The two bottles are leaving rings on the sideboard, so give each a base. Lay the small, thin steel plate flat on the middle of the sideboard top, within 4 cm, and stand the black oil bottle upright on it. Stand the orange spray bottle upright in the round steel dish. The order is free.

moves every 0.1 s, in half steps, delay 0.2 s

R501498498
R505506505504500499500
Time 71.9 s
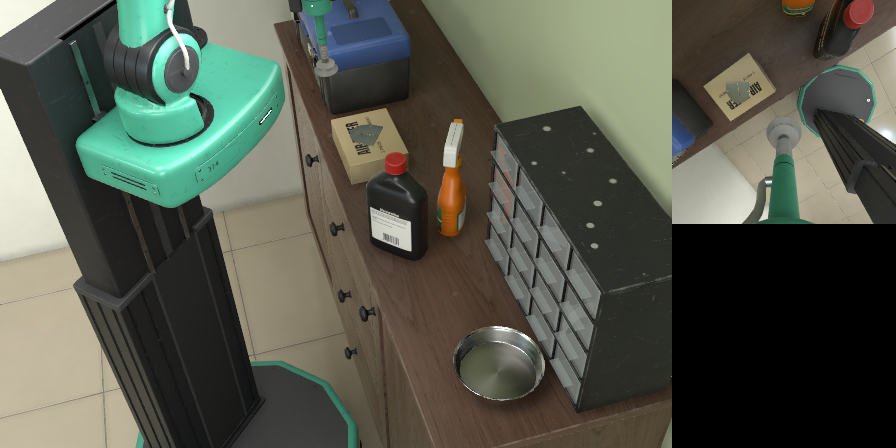C546 R478723569503600503476503403040e445597521

R509518519510500494500
R515530535515502492500
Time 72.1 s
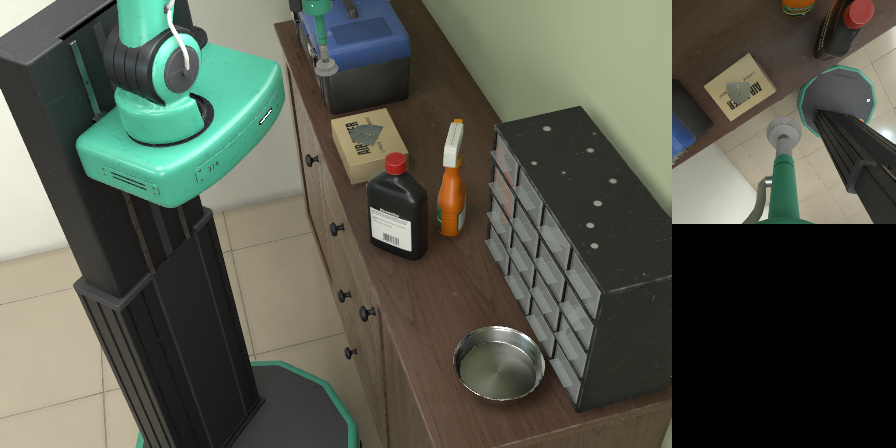C546 R478723570503600503476504403040e445597521

R521540550520502489500
R527550560525502486500
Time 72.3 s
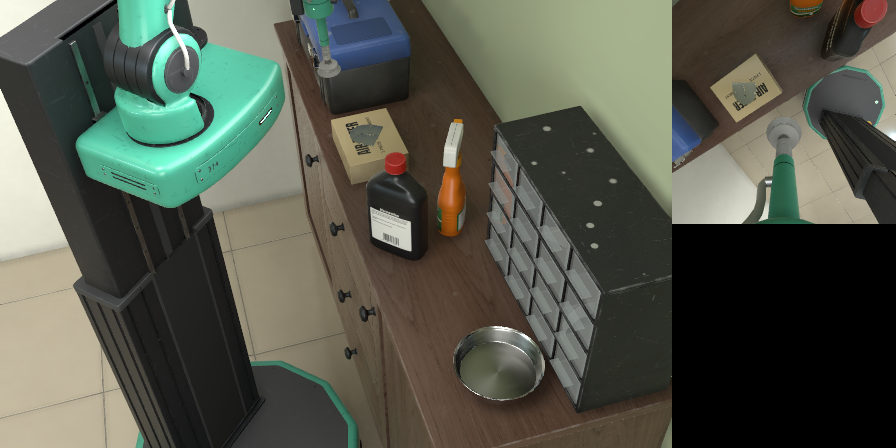C546 R479726573506600507476508403040e446598522

R529554568529504485500
R529550566529504485500
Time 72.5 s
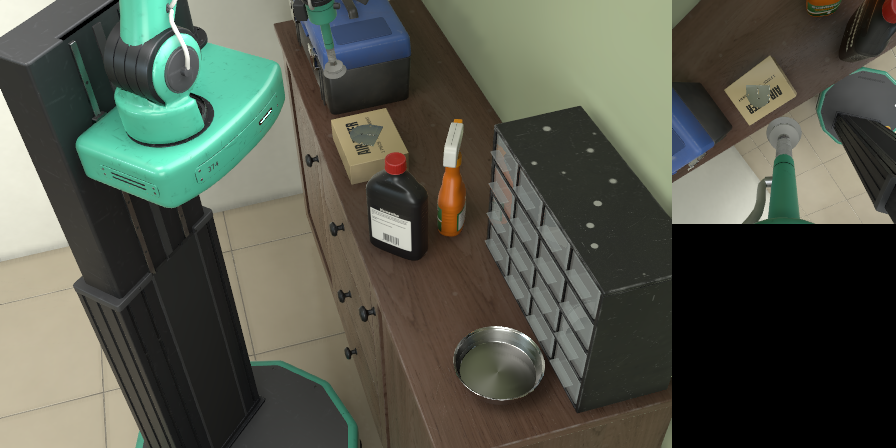C546 R482731579510598514476517404040e448601526

R525544557527502487500
R519536543522502489500
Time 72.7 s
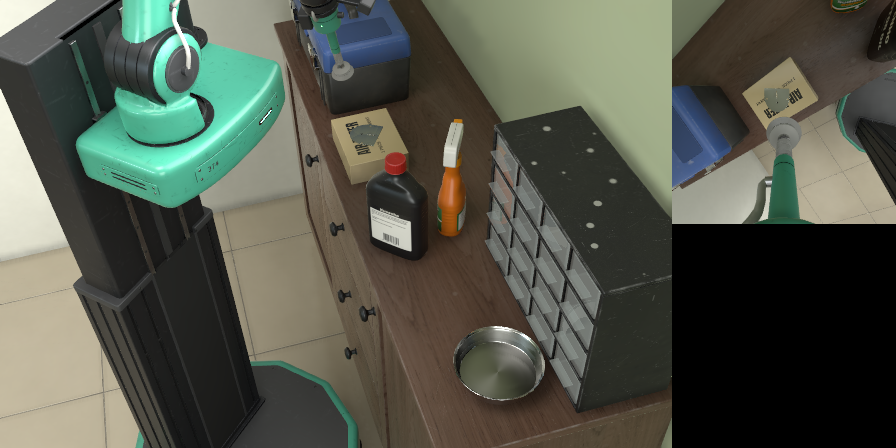C546 R485737587516596524475527407040e450605530

R514526531517502492500
R507514519
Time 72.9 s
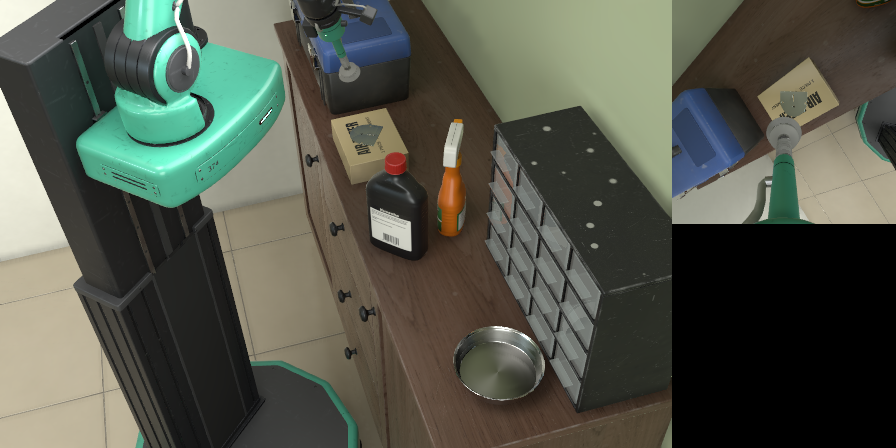C546 R488742593520593532476536410040e452610534

R502504507504500499500
hold
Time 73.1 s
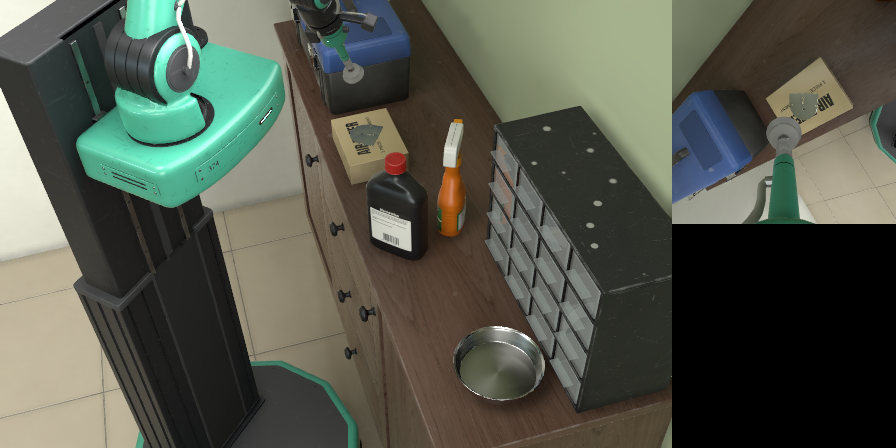C546 R490744596523590536476541412040e453614536

R499498496
hold
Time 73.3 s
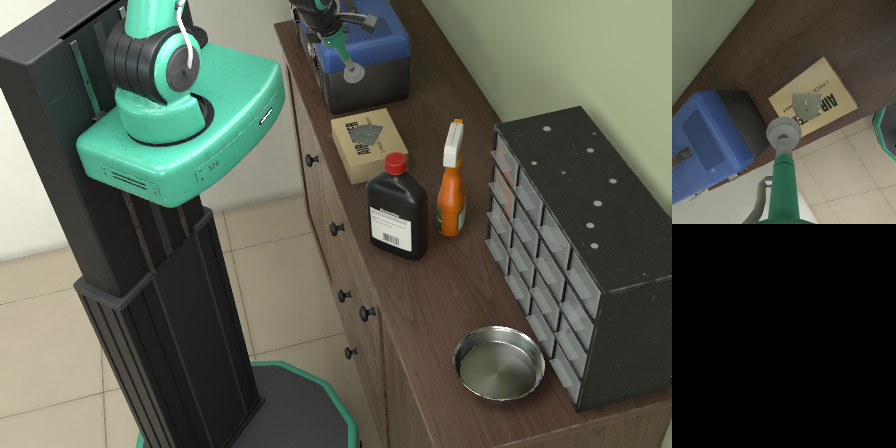C546 R490745597523590537476542412040e453615537

hold
hold
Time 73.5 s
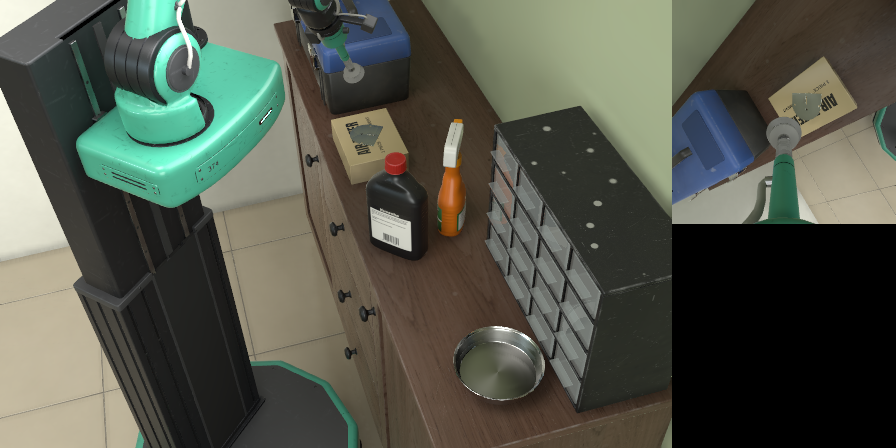C546 R490744597523590537477542412040e453614537

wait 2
R502498494
hold
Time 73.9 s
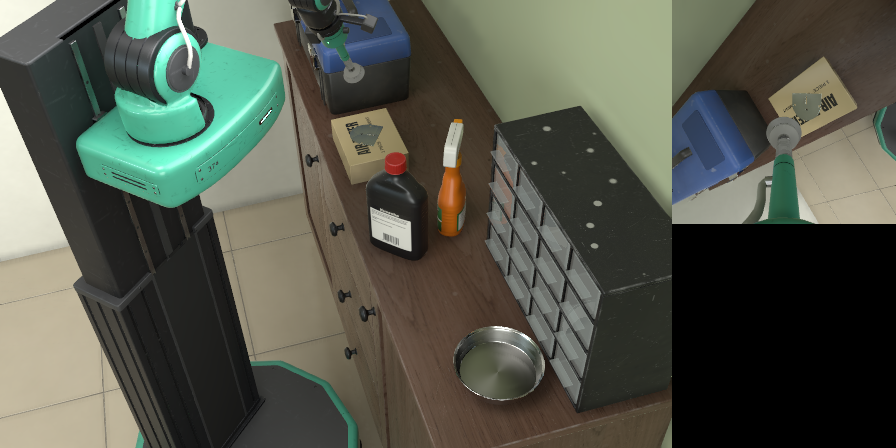C546 R490744597523590537476542412040e453614537

hold
hold
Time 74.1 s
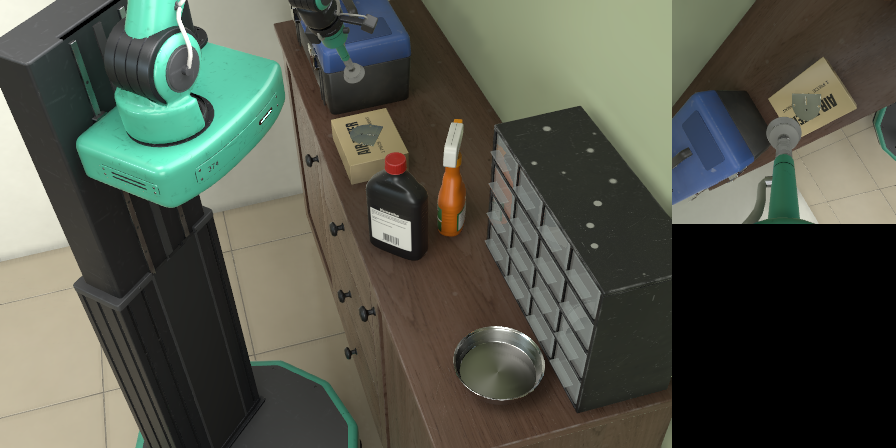C546 R490744596523590537476542412040e453614536

hold
R499508498e501512502
R499524498e503526505
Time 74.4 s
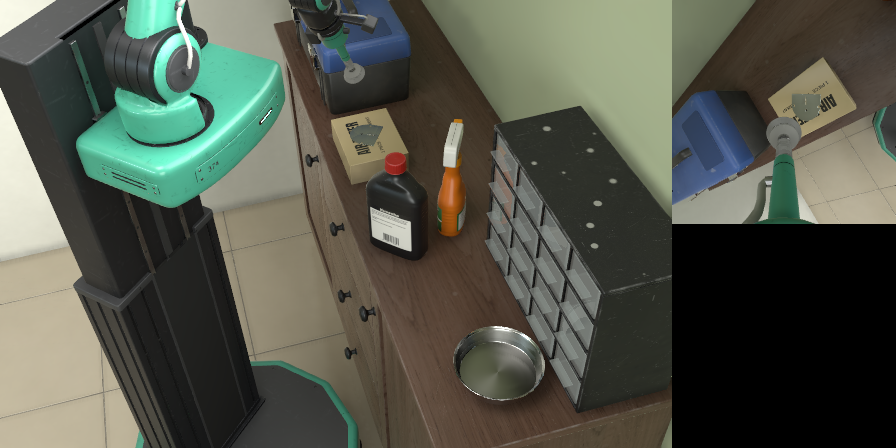C546 R490744596523590537476542412040e453614536

R501538496e504538507
R501538498e505540505
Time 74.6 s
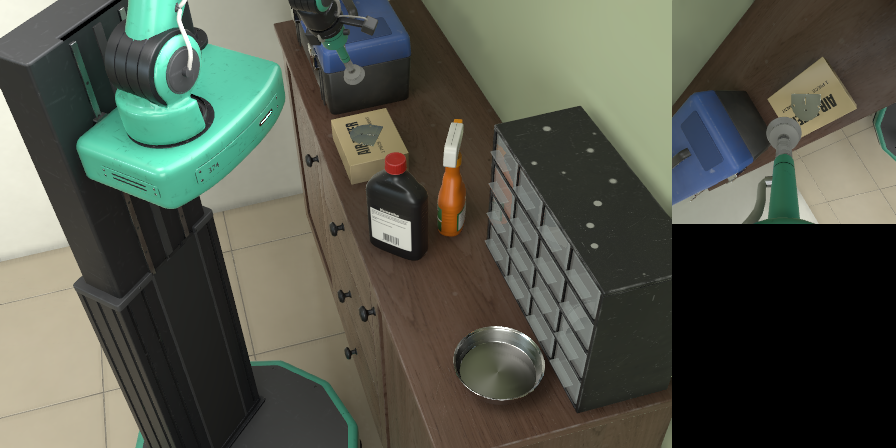C546 R490746596523590537476542412040e453615537

R501536498e501538504
R499532498e501536502
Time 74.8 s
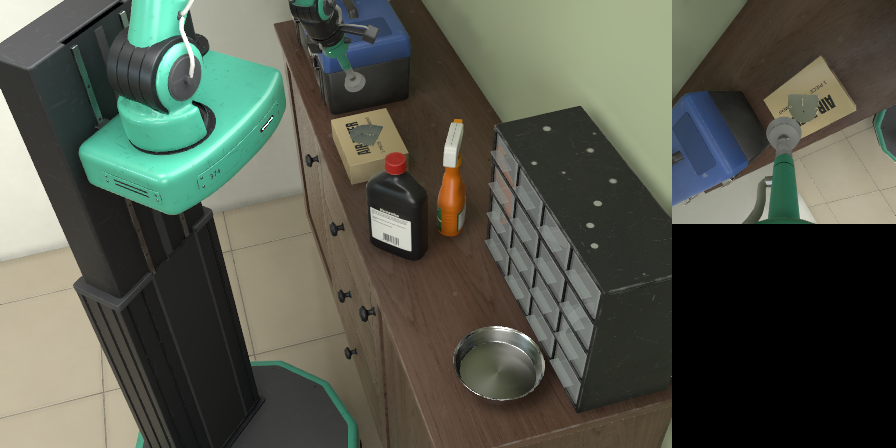C546 R490751596523590537476542412040e454619537

R499530498e499534502
R501530498e499534502
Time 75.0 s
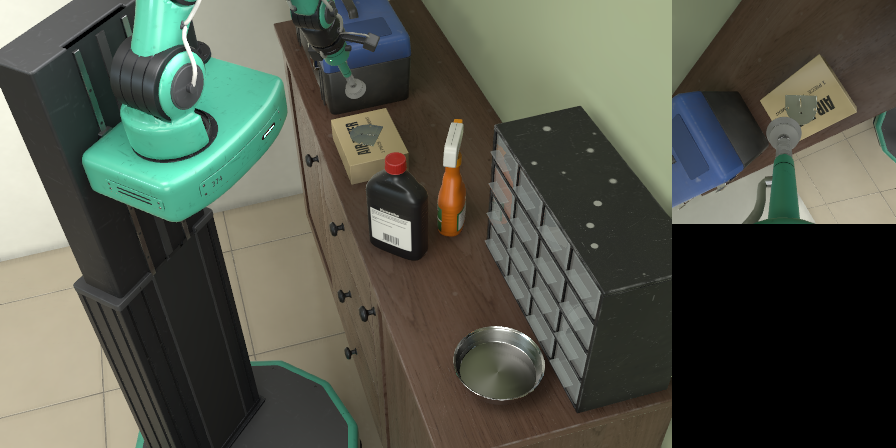C546 R490755596523590537476542412040e454623537

R501534498e501536502
R499532498e501536502
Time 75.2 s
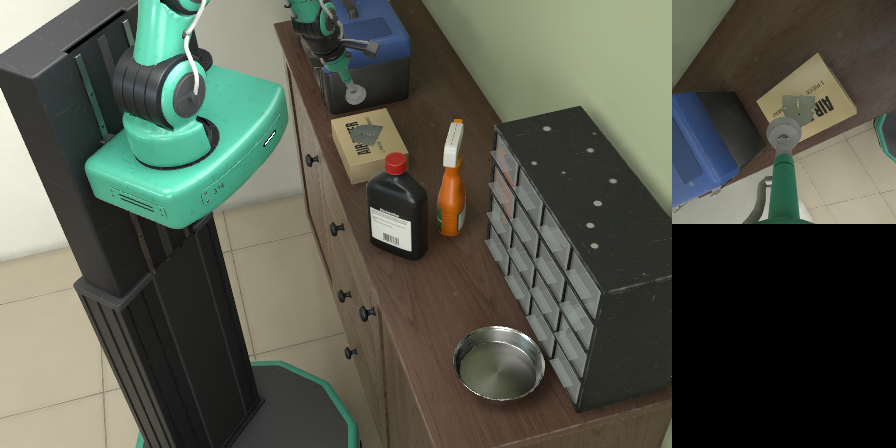C546 R490758596523590537476542412040e454627537

R499530498e499532502
R501528498e499532502
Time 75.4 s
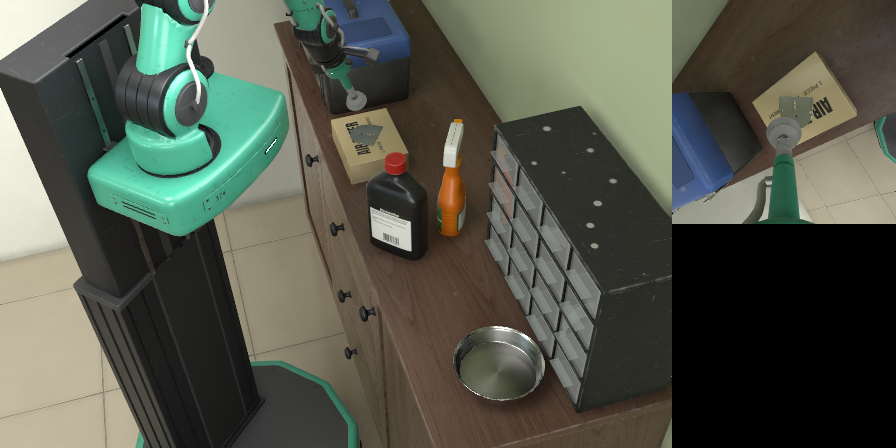C546 R490762596522590537476542412040e454631537

R501528496e499532502
R501520498e499526498
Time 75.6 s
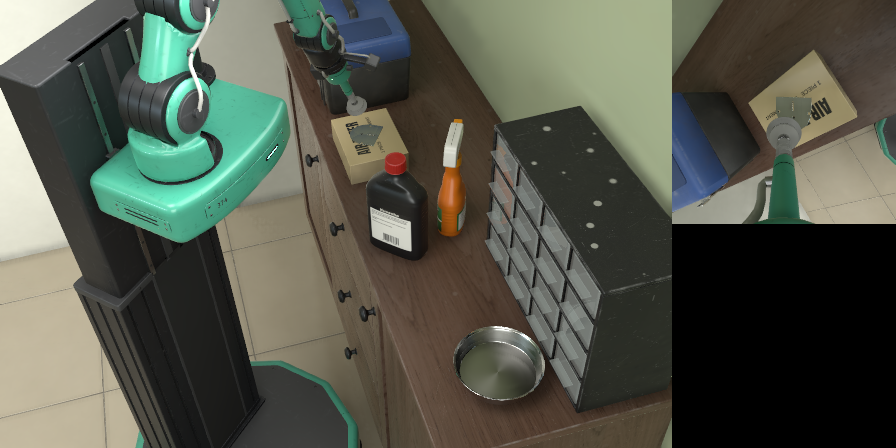C546 R490766596523590537476542412040e454634537

R499508498e497516497
Re497504497
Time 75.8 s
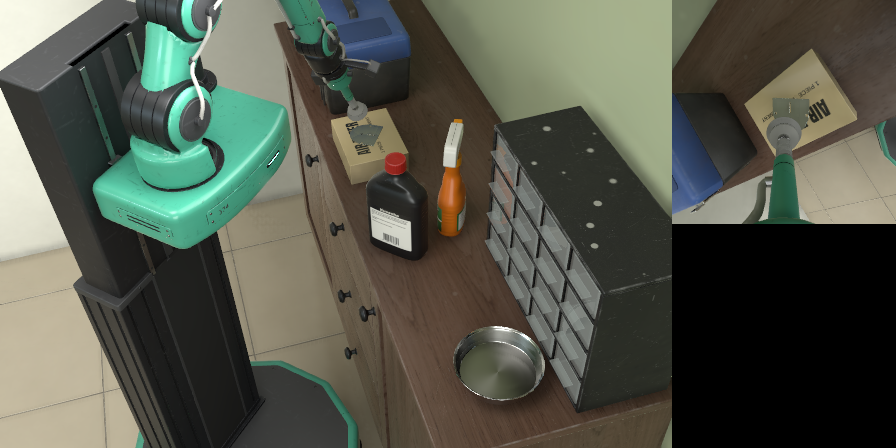C546 R490769596523590537476542412040e454637537

hold
hold
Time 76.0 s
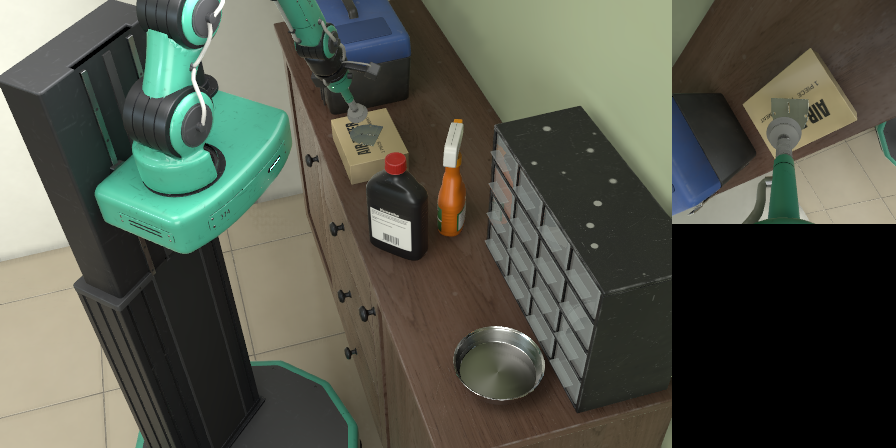C546 R490769596523590537476542413040e454639537

hold
R506508502493500504500
R511516505483500508500e514518525
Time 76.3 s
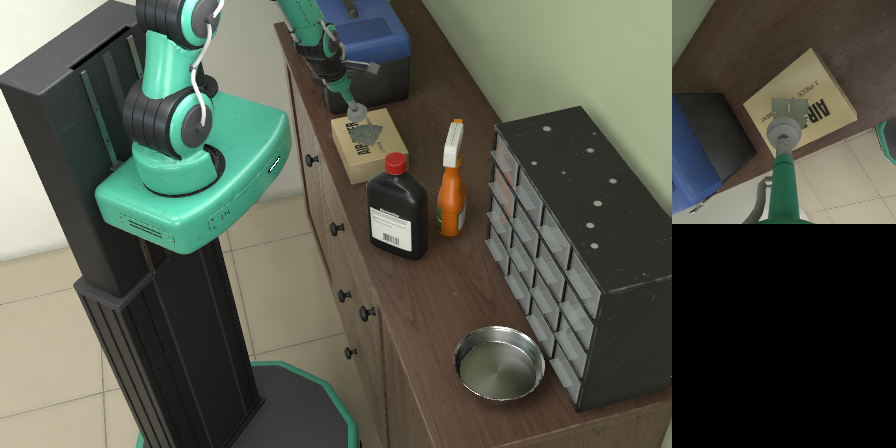C546 R490769596523590537476542412040e453639536

R512524510478500512500e520532526
R513528512475502516500
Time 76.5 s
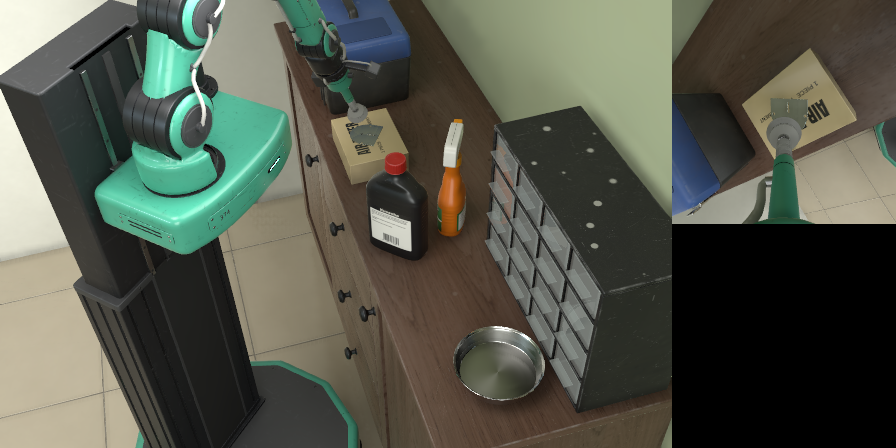C546 R490770596522591535476540412040e454639538

R516534511473502515500
R514538508475502514500
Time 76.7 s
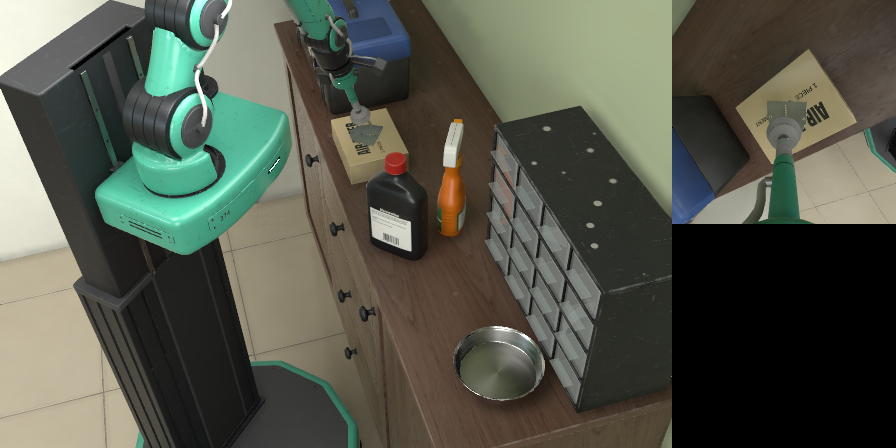C546 R492773598517595527474531409040e456643540

R510542503485502510500
R502542499
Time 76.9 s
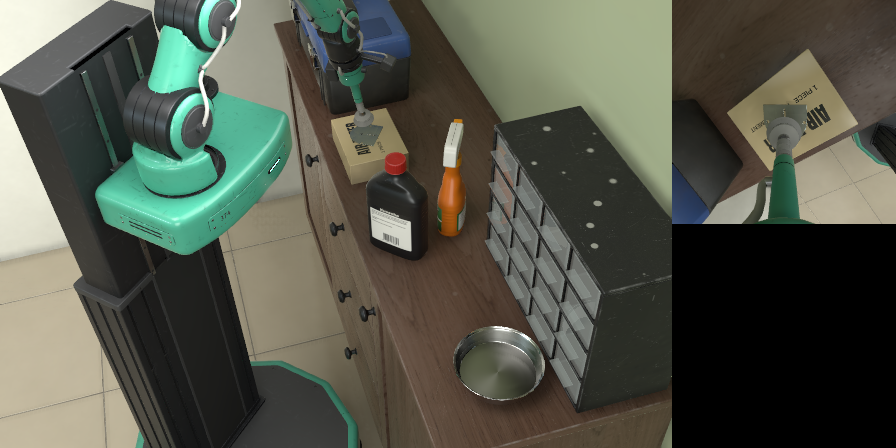C546 R493777600511598517472520406040e459648544

R499534496
R499524496
